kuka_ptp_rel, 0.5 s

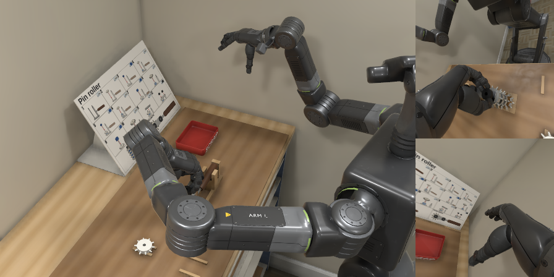R joints 67 13 -17 100 14 -102 18, 598 -183 331, 38 0 -92, 92 0 38, 96, tips 15 -12 123, 21 106 124, 4 106 125, -13 107 122, -28 104 102. L joints 101 46 -99 78 133 -91 -93, 456 230 159, 0 1 -100, 56 83 1, 20, tips 15 -29 124, 24 -64 125, 6 -64 125, -10 -40 63, -21 -39 57. Torso joints 319. Base. Camera -148 914 1100, 47 -61 -64, -78 -62 1

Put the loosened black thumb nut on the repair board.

R: PTP_REL {A1 0.14, A2 -0.03, A3 0.00, A4 -0.22, A5 0.02, A6 0.05, A7 -0.04}
L: PTP_REL {A1 9.06, A2 14.30, A3 -8.77, A4 22.55, A5 -15.18, A6 32.74, A7 53.52}
L: GRIP(4.9)
L: SET_thumb({thumb_x 0.5, thumb_y -4.1, thumb_z -0.8})
L: SET_index({index_x 0.0, index_y 3.2, index_z -0.8})
L: SET_middle({middle_x -0.8, middle_y 2.6, middle_z -0.5})
L: SET_ring({ring_x 0.1, ring_y 0.1, ring_z -4.6})
L: SET_little({little_x -0.1, little_y -0.9, little_z -3.8})
